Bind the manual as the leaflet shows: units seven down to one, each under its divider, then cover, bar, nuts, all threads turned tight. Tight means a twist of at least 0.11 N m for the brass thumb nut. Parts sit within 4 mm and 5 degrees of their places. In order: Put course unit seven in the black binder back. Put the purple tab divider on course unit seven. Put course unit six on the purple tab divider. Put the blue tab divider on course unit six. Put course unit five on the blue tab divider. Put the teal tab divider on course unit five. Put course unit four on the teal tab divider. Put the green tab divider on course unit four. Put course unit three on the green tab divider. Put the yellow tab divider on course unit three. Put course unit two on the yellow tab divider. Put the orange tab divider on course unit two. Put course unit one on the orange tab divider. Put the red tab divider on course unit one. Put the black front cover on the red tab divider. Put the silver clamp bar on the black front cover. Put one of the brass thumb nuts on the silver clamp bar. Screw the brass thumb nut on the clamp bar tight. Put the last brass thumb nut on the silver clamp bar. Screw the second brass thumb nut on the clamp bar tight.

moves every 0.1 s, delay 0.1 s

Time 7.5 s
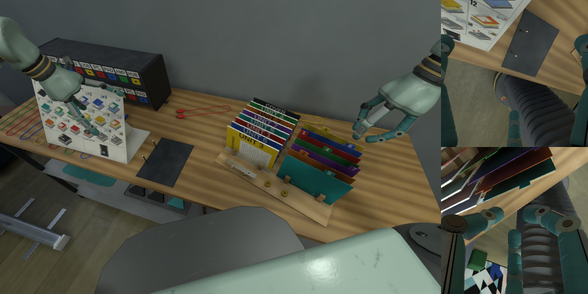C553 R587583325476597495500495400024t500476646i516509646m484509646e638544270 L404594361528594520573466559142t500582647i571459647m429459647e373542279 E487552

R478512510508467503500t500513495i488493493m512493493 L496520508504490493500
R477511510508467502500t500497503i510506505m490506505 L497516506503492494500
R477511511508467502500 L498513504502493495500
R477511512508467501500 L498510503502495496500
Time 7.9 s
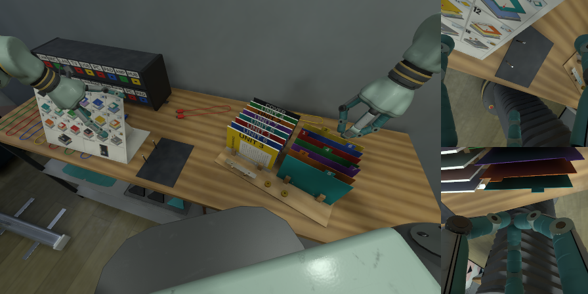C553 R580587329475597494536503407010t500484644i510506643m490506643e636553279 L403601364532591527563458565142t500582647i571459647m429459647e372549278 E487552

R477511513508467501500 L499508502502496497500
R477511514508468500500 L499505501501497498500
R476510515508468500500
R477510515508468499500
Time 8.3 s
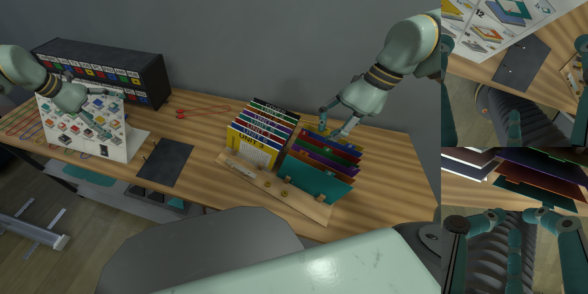C553 R573591334476597493566511426024t500480646i517510647m483510647e631559288 L403603365534589530559455567142t500582647i571459647m429459647e371552277 E487552

R477510516508467498500
R478510517508467498500
R478509518509467497500
R478509518509468497500
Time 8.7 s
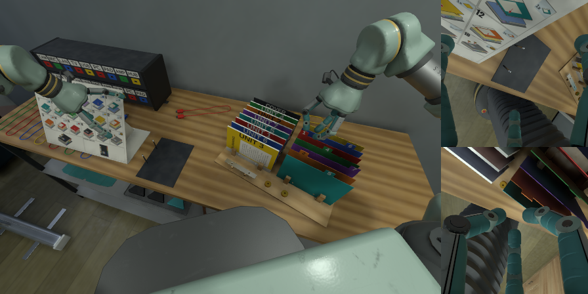C553 R566595339481598494588514455024t500480646i517510647m483510647e626562296 L403604365534589530559455567142t500582647i571459647m429459647e372552277 E487552

R479509519509468496500
R479509520508468496500
R480509521508468495500
R481509522508468494500
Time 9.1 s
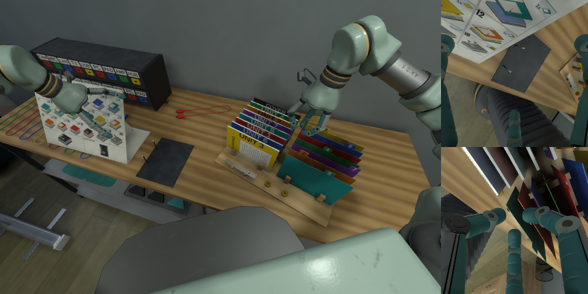C553 R560598346487599497599513490024t500480646i517510647m483510647e620563304 L403604365534589530559455567142t500582647i571459647m429459647e372552277 E487552

R482509523508468493500
R482509524508468492500
R482509525507468492500
R482509528507469491500
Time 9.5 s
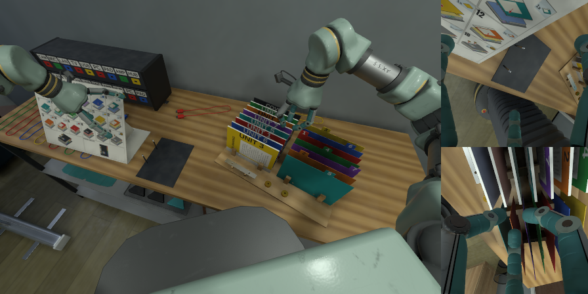C553 R554602354495600502596505526024t500480646i517510647m483510647e613561312 L403604365534589530559455567142t500582647i571459647m429459647e372552277 E487552

R483510532507469490500
R483511535507469489500
R484512537507470488500
R485512537506471489500
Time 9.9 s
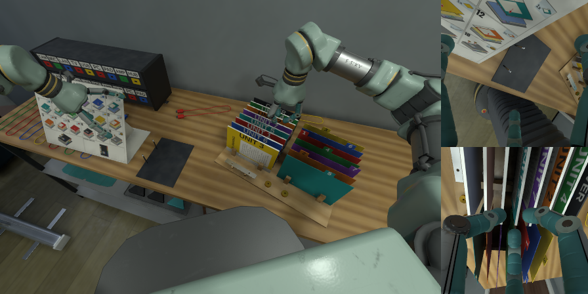C553 R549606365504600508582492557024t500480646i517510647m483510647e605559319 L403604365534589530559455567142t500582647i571459647m429459647e372552277 E487552

R487511534506474489500
R490508527505479491500
R493505519504485494500
R496502510502491497500
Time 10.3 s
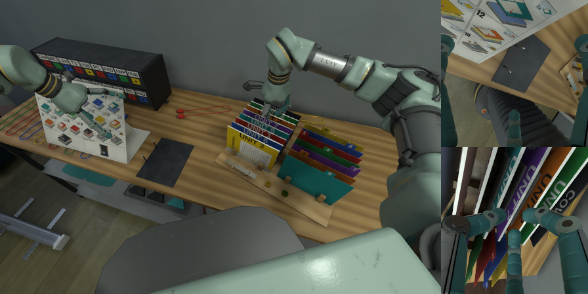C553 R545609375512598516561480576024t500480646i517510647m483510647e596557325 L403604364534589530559455567142t500582647i571459647m429459647e372552276 E487552

hold
hold
hold
hold
hold
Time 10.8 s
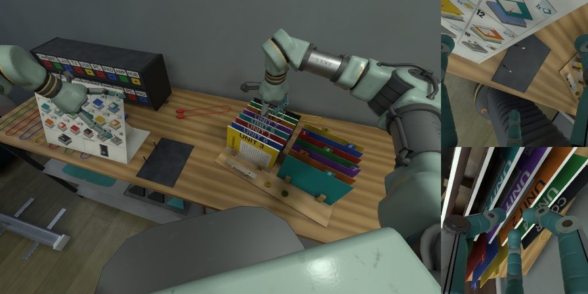C553 R544610378513598518556478580024t500480646i517510647m483510647e594557326 L403604364534589530559455567142t500582647i571459647m429459647e372552276 E487552

hold
R501498498 L501497498
hold
L501497497
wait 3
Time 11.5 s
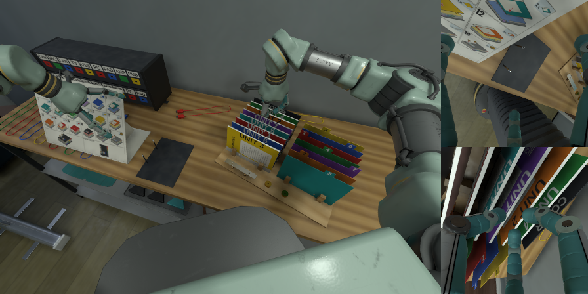C553 R545610377513598518557478580024t500480646i517510647m483510647e594557326 L403603364534589530559455567142t500582647i571459647m429459647e371552276 E487552

R501501501498500502500
R503505503495500504500 L501499499
R505512506490499508500
R506518508487499510500
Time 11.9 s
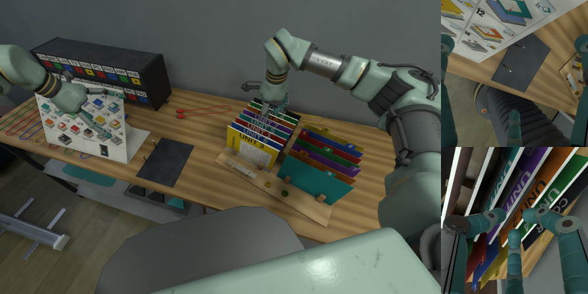C553 R545611378511598515557482580024t500480646i517510647m483510647e595557326 L403603364534589530559455567142t500582647i571459647m429459647e371552276 E487552

R506521507488499510500
R504522506491500508500
R502521503495500504500
R501519500
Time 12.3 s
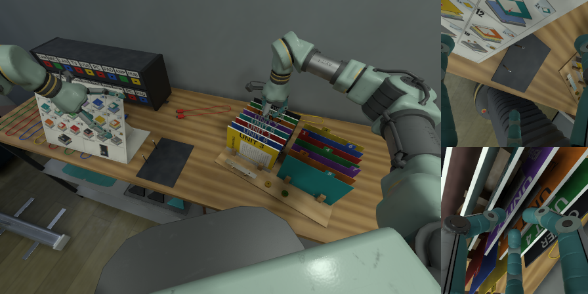C553 R546618380500600502557498582024t500480646i517510647m483510647e593561326 L403603364534589530559455567142t500582647i571459647m429459647e371552276 E487552

R500514499
R500510499
R500505499
hold
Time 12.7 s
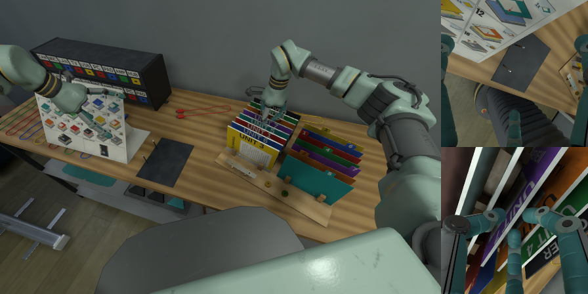C553 R546623381500600501557499582024t500480646i517510647m483510647e593564326 L403603364534589530559455567142t500582647i571459647m429459647e371552276 E487552

hold
hold
Rt500504500i496498500m504498500
Rt500505500m504497500
Ri495497500m505497500
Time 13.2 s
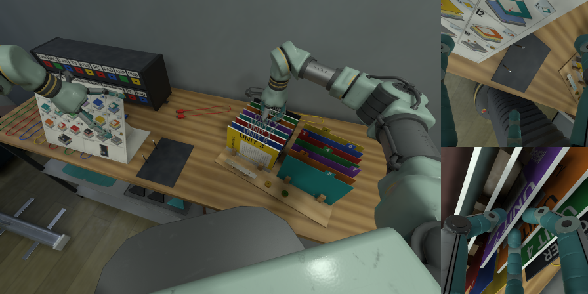C553 R546623380500600501557499582021t500481646i516509647m484509647e592564326 L403603364534589530559455567142t500582647i571459647m429459647e371552276 E487552

Rt500505500i495497500m505497500
Rt500505500i495497500m505497500
Rt500505500i495497500m505497500
Rt500501500i495497500m505497500
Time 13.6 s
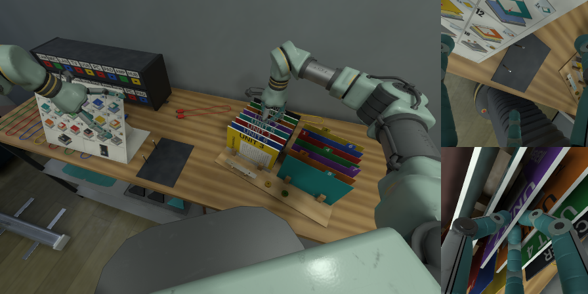C553 R546623380500600501557499582009t500487647i511506647m489506647e592564326 L403603364534589530559455567142t500582647i571459647m429459647e371552276 E487552

Rt500499499i495497499m500500499
Rt500502499m502498499
Rt500515493i486491490m515491490
Rt500526485i473484476m529483476
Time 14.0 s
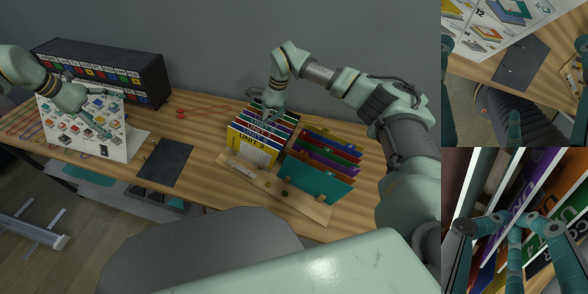C553 R546623380500600501557499582005t500487647i507505647m492505647e592564326 L403603364534589530559455567142t500582647i571459647m429459647e371552276 E487552

Rt500532477i466479463m536479464
Rt500530478i467479465m534479465
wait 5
R500497499
hold
hold
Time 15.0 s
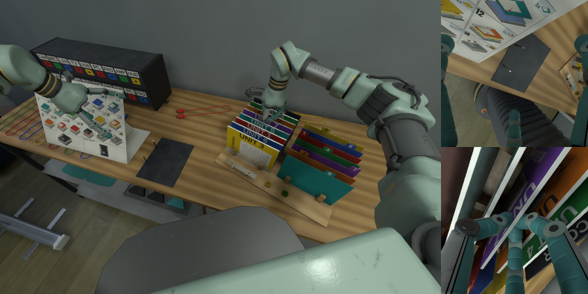C553 R546623380500600501557499582000t500490646i505504645m495504645e592564326 L403603364534589530559455567142t500582647i571459647m429459647e371552276 E487552

hold
hold
Re497492503
Re498486503
Re498480504
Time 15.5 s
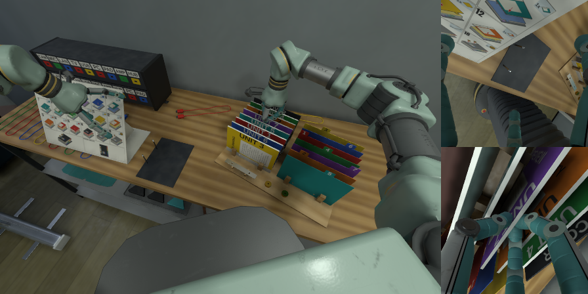C553 R546623380500600501557499582000t500490646i505504645m495504645e592564326 L403603364534589530559455567142t500582647i571459647m429459647e371552276 E487552

Re497481504
Re495479505
Re495481504 L500498498t500497500i497502500m503502500
R501495499500500501500 L499493494502499499500t500488500i490506500m510506500
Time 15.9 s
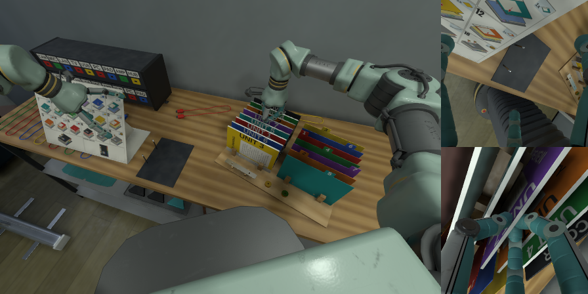C553 R546623380500600501557499582000t500490646i505504645m495504645e593557326 L403603364534589530559455567142t500582647i571459647m429459647e371552276 E487552

R500490498 L497487488504499497500t500488500i490506500m510506500
R501482498 L494475478507497495500t500490500i490505500m510505500
R500473498 L491464469510496492500t500493500i491505500m509505500
R500461498499500500500 L488453460512495490500t500494500i490506500m510506500
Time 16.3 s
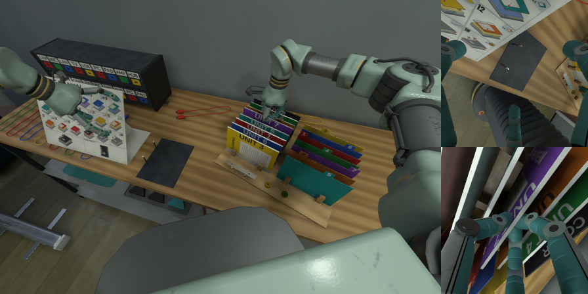C553 R546621380499600501557500582000t500490646i505504645m495504645e593554326 L402600360536587534556450566121t500569647i559466647m441466647e368552272 E487552

R500452498 L486447455514494488500t500495500i491506500m509506500
R500441498 L485444452515494488500t500494500i491506500m509506500
R500435499 L485442451516494487500t500493500i490506500m510506500
R498430499 L486442451516494487500t500492500i490505500m510505500
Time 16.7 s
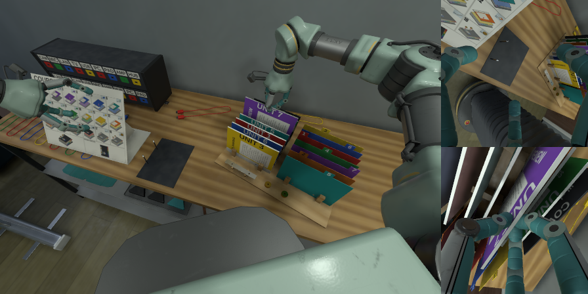C553 R546606380499600500557500582000t500490646i505504645m495504645e594546327 L398583348544575549545434561098t500561647i548473647m452473647e359551253 E487552

R495430498501500501500 L486442451515494487500t500492500i490505500m510505500
R484437495502500502500 L487445453515494488500t500492500i490506500m510506500
R471448492503501504500 L488449457514494489500t500492500i490506500m510506500
R454462488504502506500 L491459465511495491500t500492500i489506500m511506500
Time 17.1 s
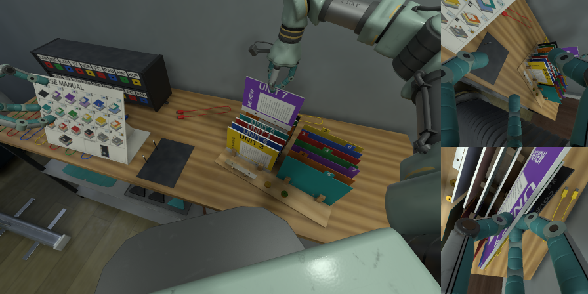C553 R543585380498600501558500582000t500490646i505504645m495504645e592534326 L393565333549559564530419551074t500551647i536479647m464479647e354550231 E487552

R440474485505502508500 L494469474508497493500t500489500i489506500m511506500
R432483480506503510500 L497481485t500488500i495503500m505503500
R428487477505502512500 Lt500488500i496503500m504503500
R428489473504502514500 L500496497501500499500t500488500
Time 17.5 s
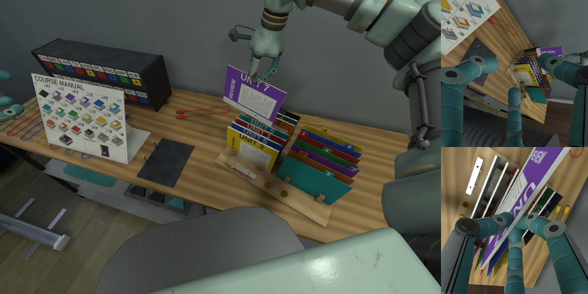C553 R525577376490599507560500580000t500490646i505504645m495504645e586530329 L391556326550549571522413545050t500538647i526485647m474485647e354548218 E487552

R428489469502502516500 Lt500493498i489506496m511506496
R430490465501502517500 Lt500497500i499500500m501500500
R432491462499501518500 L502498498t500498500i501499500m499499500
R433492460497500520500
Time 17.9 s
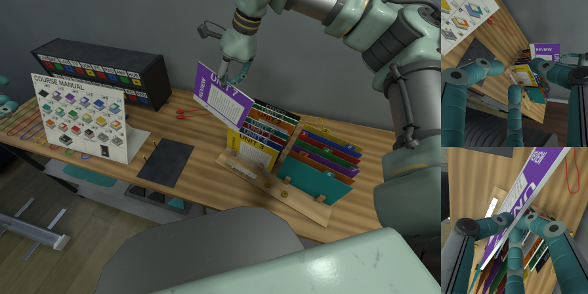C553 R501574367474596511561508579000t500490646i505504645m495504645e580533331 L391555325551549571522413544036t500530646i521488646m479488646e354548216 E487552

R434493459494499522500
R436494458491498524500
R437496458489498525500e474546509
R441497460486498527500e475553506
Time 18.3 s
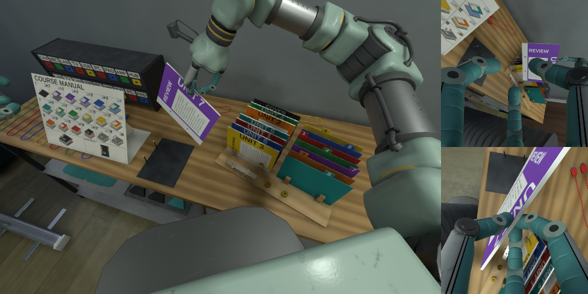C553 R481572356455589506557523579000t500490646i505504645m495504645e573541335 L391555325551549571522413544040t500528647i524486646m476486646e354548216 E487552

R445499463484498528500
R451500469483498529500
R457503475482499529500
R464507483481501529500
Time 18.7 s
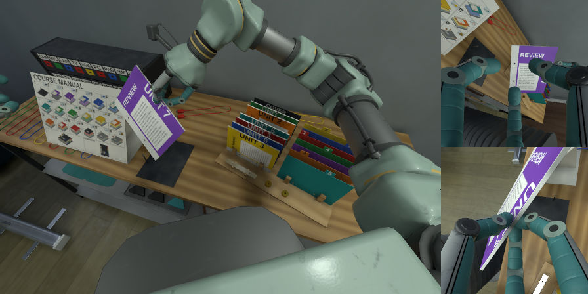C553 R460571343429569490542554573000t500490646i505504645m495504645e565557336 L391554325551549571522413544040t500528647i524486646m476486646e354548217 E487552

R470512490480503528500
R478518499480506528500
R484525505480509527500
R491534512480512525500
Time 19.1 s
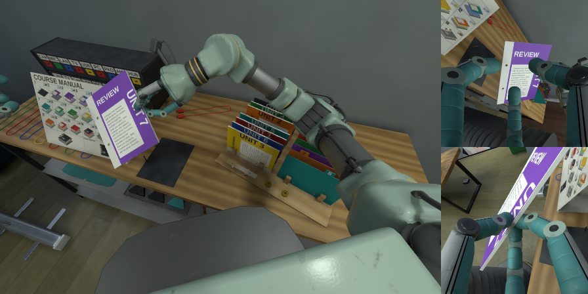C553 R450573339413545481526576560000t500490646i505504645m495504645e561579332 L391554325551549571522413544040t500528647i524486646m476486646e354548217 E487552

R497543516480514524500
R503552519480517521500
R509560519481519519500
R514566516482520515500
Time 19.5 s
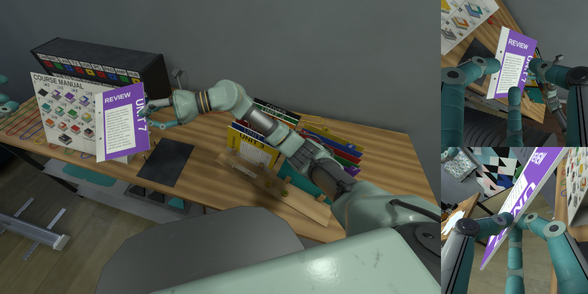C553 R448587345402514489509593536000t500490646i505504645m495504645e561603319 L391554325551549571522413544040t500528647i524486646m476486646e354548217 E487552

R518570512483520512500e502557439
R521573508484520508500e502549439
R523574505485519506500e501542440
R523572503486518504500e499535443
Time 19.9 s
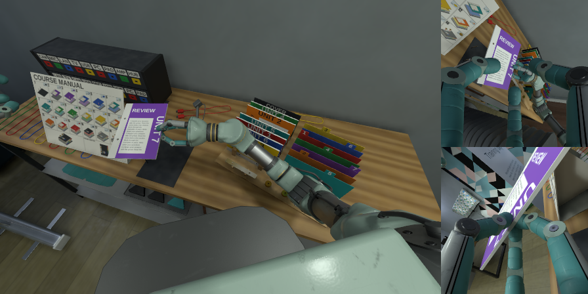C553 R453610350400501510502599516000t500490646i505504645m495504645e563622301 L391554326551549571522413544040t500528647i524486646m476486646e354548217 E487552

R523570502488517503500m533479466
R518560501490514502500
R513550500493510502500
R508534500
